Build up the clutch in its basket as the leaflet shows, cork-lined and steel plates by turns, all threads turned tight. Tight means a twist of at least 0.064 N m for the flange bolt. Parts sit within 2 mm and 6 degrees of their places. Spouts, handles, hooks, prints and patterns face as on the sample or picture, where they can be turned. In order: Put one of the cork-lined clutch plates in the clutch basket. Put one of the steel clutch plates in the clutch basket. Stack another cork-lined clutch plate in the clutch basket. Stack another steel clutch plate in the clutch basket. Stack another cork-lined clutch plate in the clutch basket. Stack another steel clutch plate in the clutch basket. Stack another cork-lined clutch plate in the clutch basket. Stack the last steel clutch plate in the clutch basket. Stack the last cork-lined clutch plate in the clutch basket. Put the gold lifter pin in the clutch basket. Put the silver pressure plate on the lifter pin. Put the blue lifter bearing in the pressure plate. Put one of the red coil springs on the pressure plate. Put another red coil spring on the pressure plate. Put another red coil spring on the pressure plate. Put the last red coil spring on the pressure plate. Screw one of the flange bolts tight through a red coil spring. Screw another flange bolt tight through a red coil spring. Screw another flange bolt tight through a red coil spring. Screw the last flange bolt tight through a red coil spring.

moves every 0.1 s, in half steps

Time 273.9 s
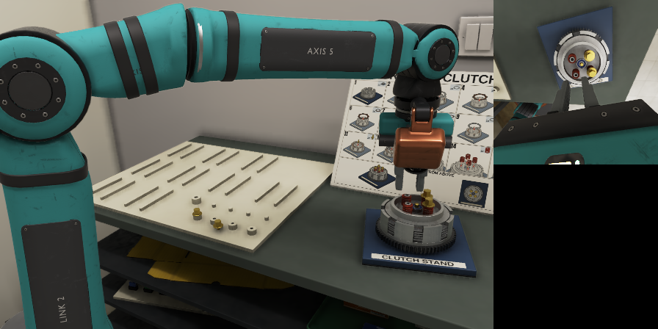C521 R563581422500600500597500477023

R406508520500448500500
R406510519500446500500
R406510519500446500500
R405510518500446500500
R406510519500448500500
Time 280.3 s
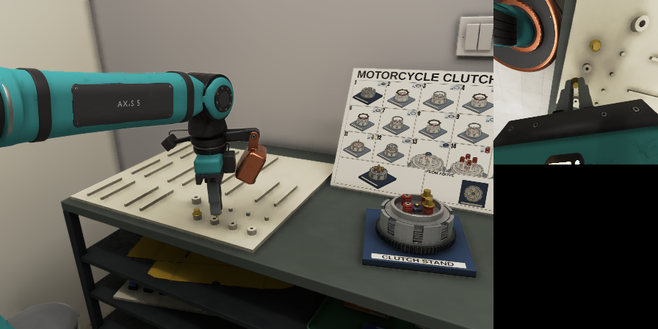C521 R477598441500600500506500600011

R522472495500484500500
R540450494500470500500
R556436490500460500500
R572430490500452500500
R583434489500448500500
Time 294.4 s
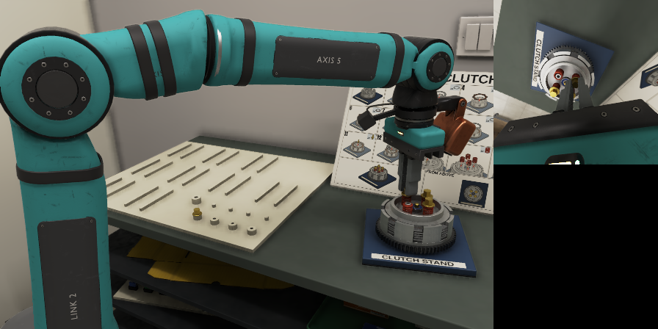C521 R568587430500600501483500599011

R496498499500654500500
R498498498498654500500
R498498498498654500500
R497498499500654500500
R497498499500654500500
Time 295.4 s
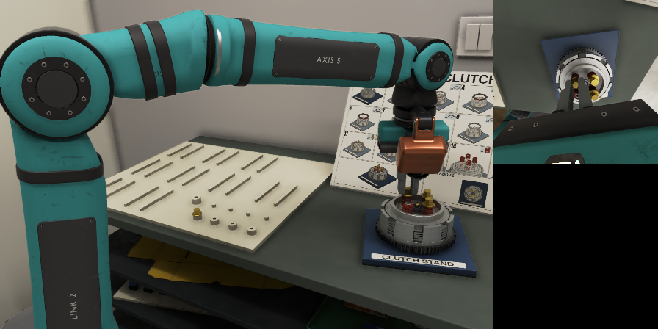C521 R568587430500600500596500473011

R498498498500654500500
R497498499500630500500
R497498499500588500500
hold
hold
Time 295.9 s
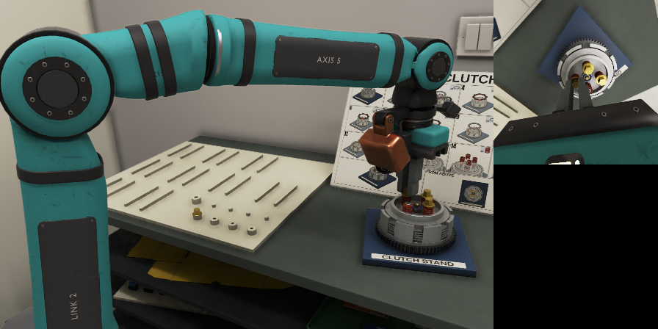C521 R568588430500600500558500419011

hold
hold
hold
R498498499500500500510
R498498499500500500509
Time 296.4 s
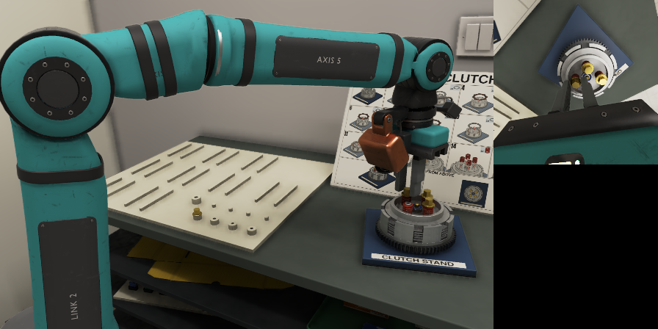C521 R568588430500600500557500418021

hold
hold
R497496498500476500500
R497496498500434500500
R498496499500392500500
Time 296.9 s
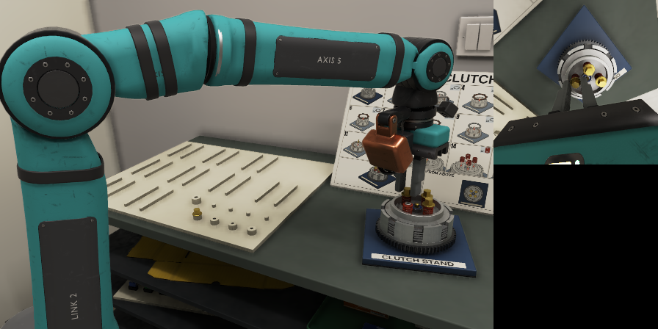C521 R568588430500600499570500428020

R498496499500364500500
R497498500500352500500
R497498499500348500500
R497498499500346500500
R498496498502346500500
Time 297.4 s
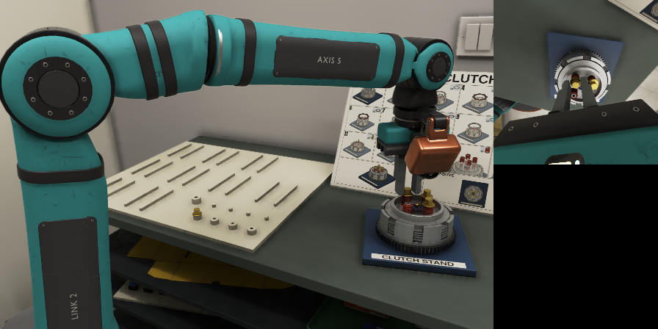C521 R568588430500600499599500516020

R498496498502346500500
R496496499500346500500
R496498498500346500500
R497498500500346500500
R497498500500346500500
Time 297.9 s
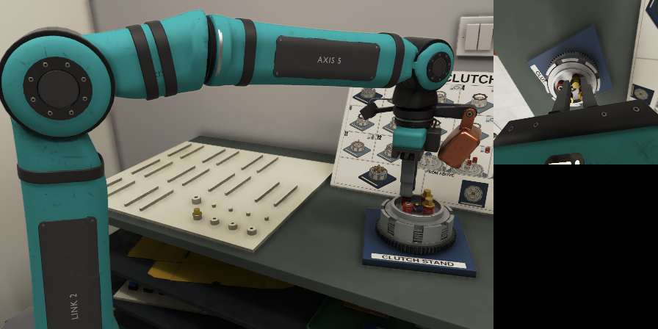C521 R568588430500600500539501592020

R497498499502346499500
R497496499502346499500
R498496498502346500500
R498496498500346500500
R498498499500346500500
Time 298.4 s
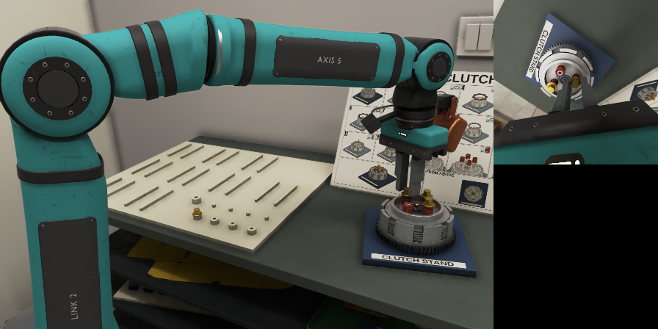C521 R568588430500600500443500582020

R498498499500346500500
R498498499500346500500
R496498498500346500500
R497496499500346500500
R498496499500346500500
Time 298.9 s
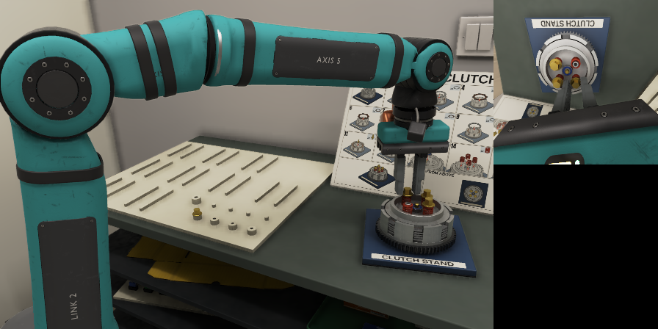C521 R568588430500600500400500496020

R498496498500346500500
R498498498500346500500
R496498499500346500500
R498498499500370500500
R497498500500412500500
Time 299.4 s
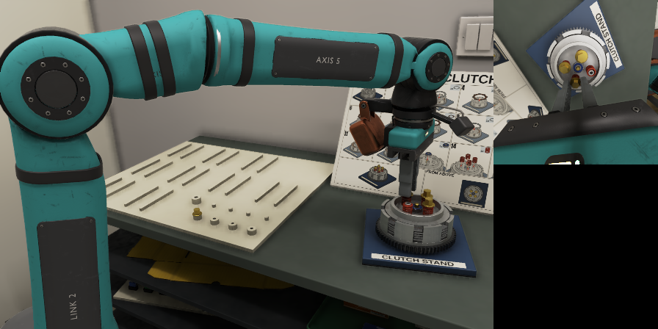C521 R568588430501600500446500416020

hold
hold
R497496499
hold
R497496499500500500480
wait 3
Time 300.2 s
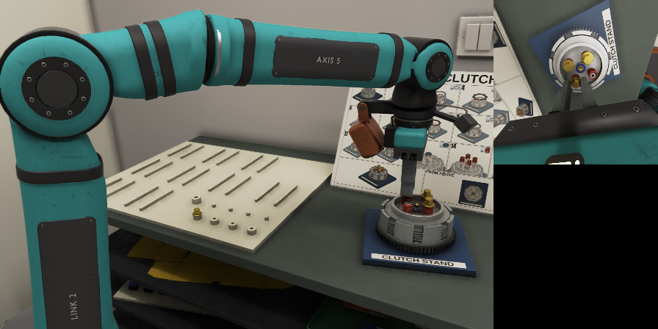C521 R568588430500600500458500409020

hold
hold
hold
hold
R497498499500524500500
R497498499500566500500
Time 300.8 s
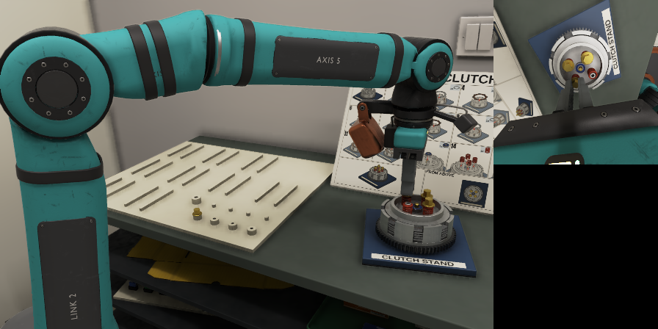C521 R568588430500600500456500410011

R499498498500610500500
R499498498500636500500
R499498498500648500500
R498498499500652500500
R498498499500654500500
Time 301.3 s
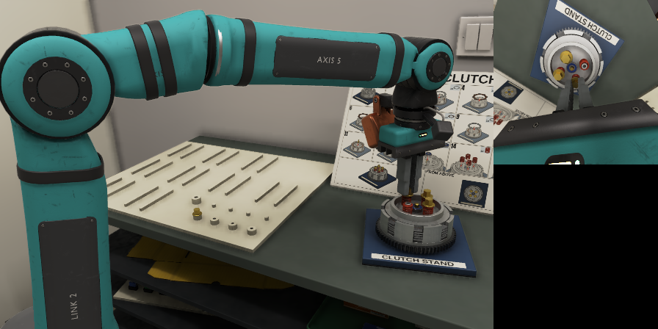C521 R568588430500600500405500470011

R498498499500654500500
R498498498500654500500
R498498498500654498500
R498498499499654498500
R497498499499654498500
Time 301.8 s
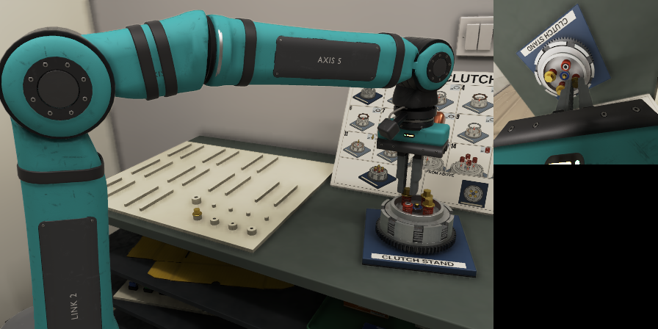C521 R568588430500600500424500564011

R497498497500654500500
R497498498500654500500
R496498498500654500500
R496498499498654499500
R498498498498654500500
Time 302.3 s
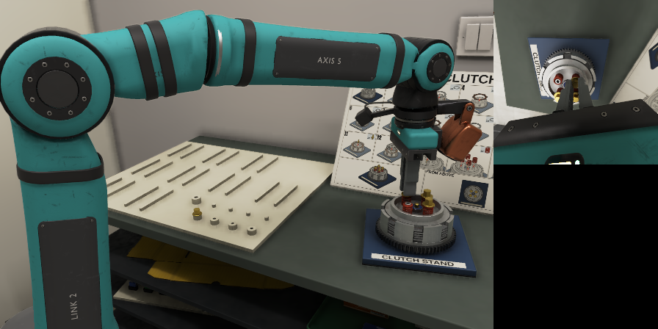C521 R568588430500600500514500599011

R498498498500654500500
R497498499500654500500
R497498499500654500500
R497498500500654500500
R498498499500654500500
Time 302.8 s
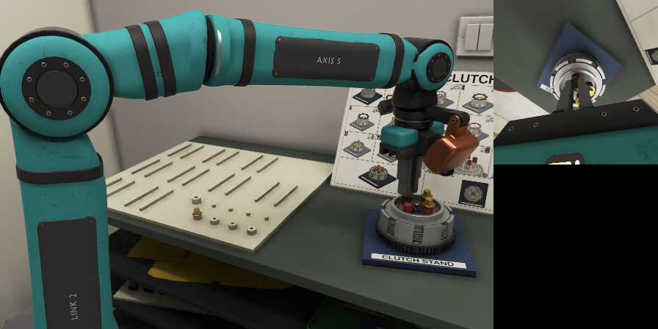C521 R568588430500600500591500541011

R498498499500654500500
R498498500500654500500
R498498498500654500500
R498498498500654500500
R497498499500630500500
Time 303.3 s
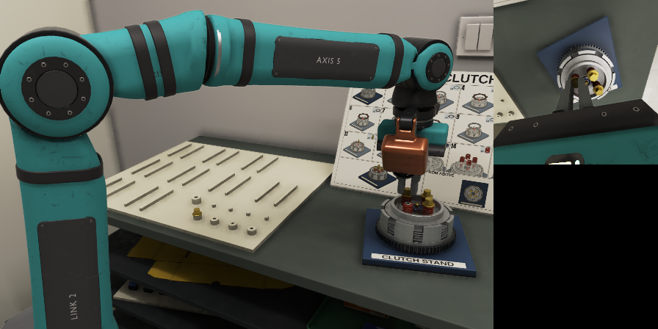C521 R568588430500600500584500445011

R497498499500588500500
hold
hold
hold
hold
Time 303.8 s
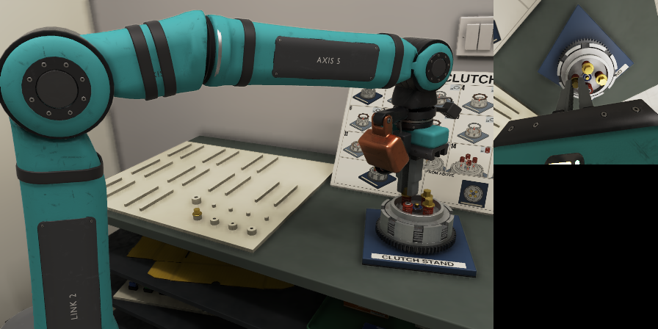C521 R568588430500600500557500418011

hold
R498498499500500500510
R498498499500500500509
hold
hold
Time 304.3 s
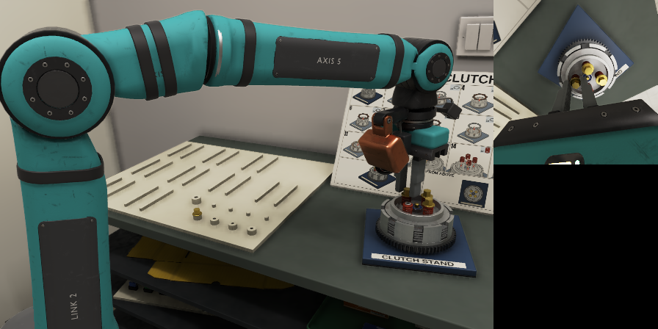C521 R568588430500600500557500418020

R497498498500476500500
R497498498500434500500
R497498498500390500500
R498496499500364500500
R497496500500352500500
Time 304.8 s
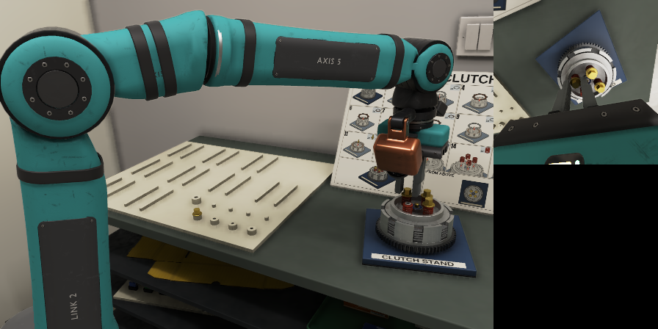C521 R568588430500600500586500449020

R497496499500348500500
R497498499500346500500
R498498498500346500500
R498498500500346500500
R498496499500346500500
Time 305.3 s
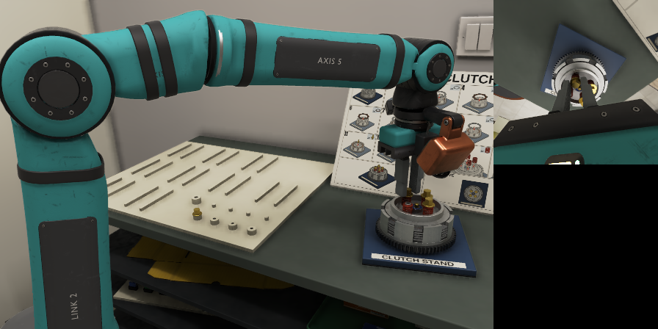C521 R568588430500600500589500545020

R498496499500346500500
R497496498500346500500
R496498498502346499500
R497498499502346499500
R497498499502346499500
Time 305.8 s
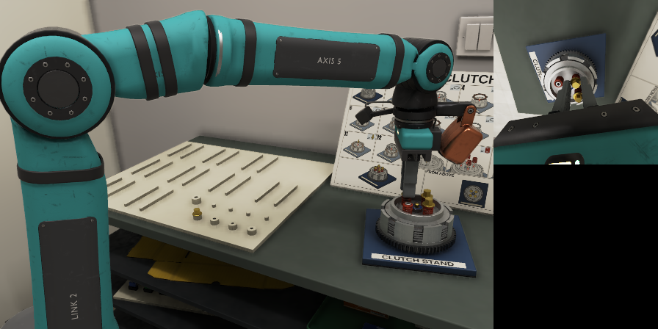C521 R568588430500600500510500600020

R498496498500346500500
R498496498500346500500
R498496499500346500500
R498498499500346500500
R497498500500346500500
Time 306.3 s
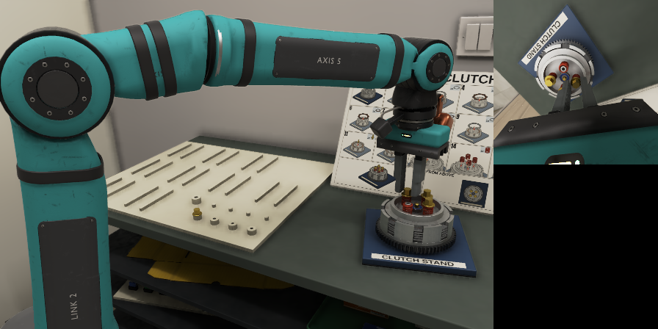C521 R568588430500600500421500561020

R497498500500346500500
R497496499500346500500
R498496499501346502500
R498496498500346502500
R498498498500346502500
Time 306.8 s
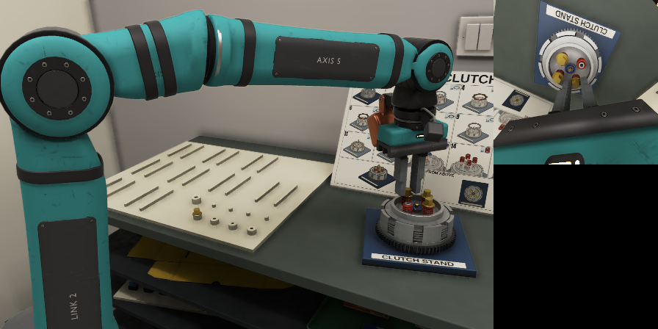C521 R568588430500600500406500466020

R498498499500346500500
R497498498500370500500
R496498499500412500500
hold
hold
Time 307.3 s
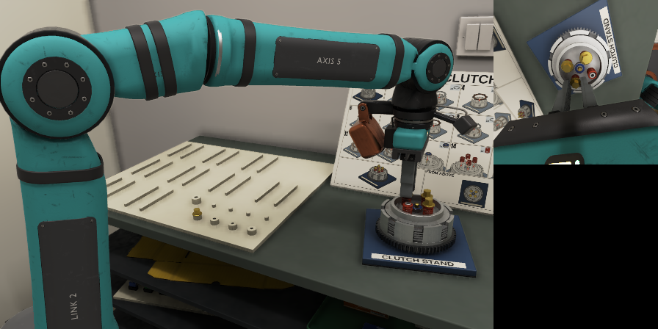C521 R568588430500600500456500410020

hold
hold
R499496498500500500480
hold
hold
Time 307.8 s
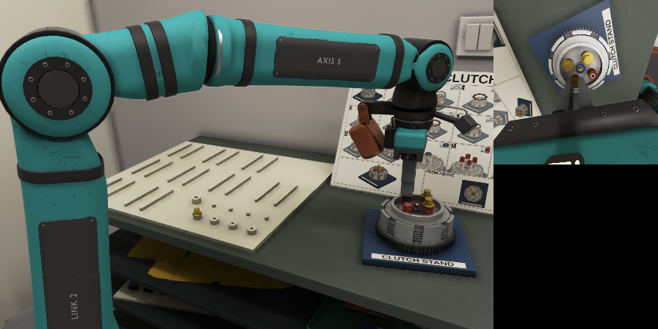C521 R568588430500600500458500409011

hold
R497496499500524500500
R497496499500564500500
R497496499500604500500
R499496498502628499500
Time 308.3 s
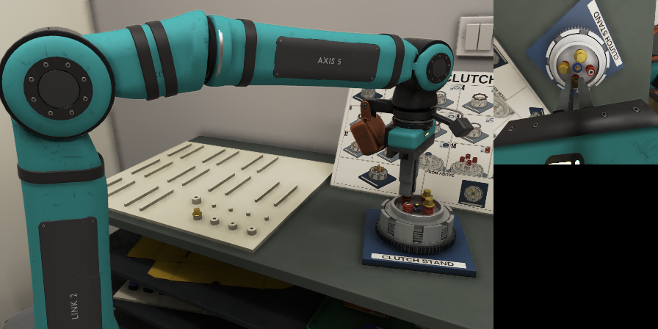C521 R568588430500600500431499427011

R499496498502638499500
R499496499501642499500
R498496499500644500500
R499496497500646500500
R498496498498646498500
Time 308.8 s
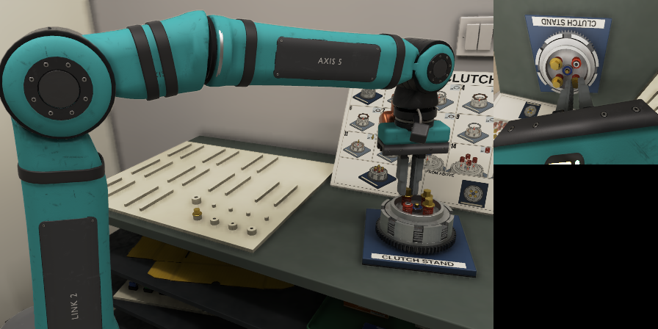C521 R568588430499600500401499512011

R498496498498646498500
R498498498500644498500
R497498499500644500500
R496498498500644500500
R497498497500644500500
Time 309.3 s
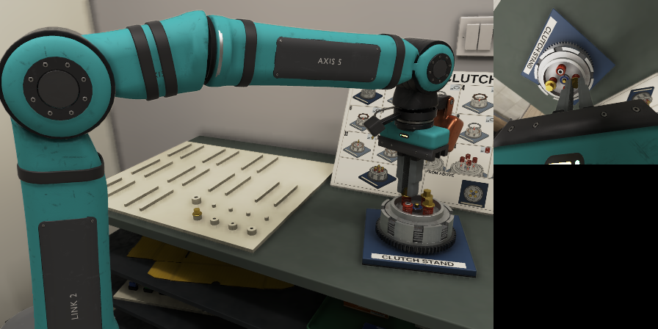C521 R568588430500600500452500587011

R497498498498646499500
R496498498498646499500
R497498497498646500500
R498498498500644500500
R498498498500644500500
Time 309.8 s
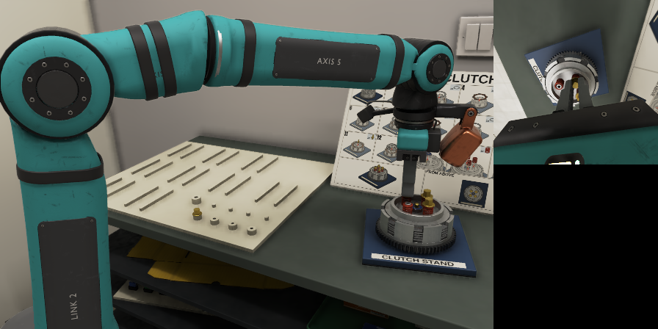C521 R568588430500600500543500590011

R497498499500644500500
R497498499498636501500
R497498500500622500500
R498498499500600500500
R498498499500578500500
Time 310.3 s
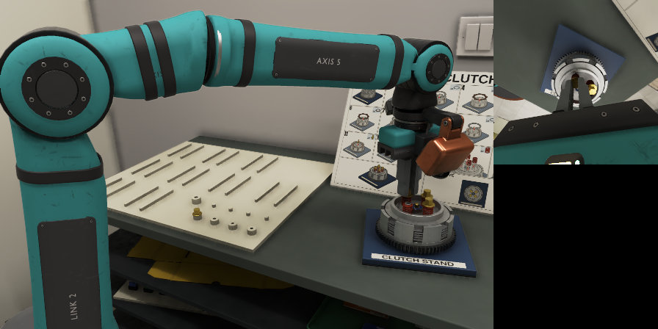C521 R568588430500600500595500531011

R498498499500560500500
R498498499500550500500
R498498500500540500500
R498498500500532500500
R498498500500524500500
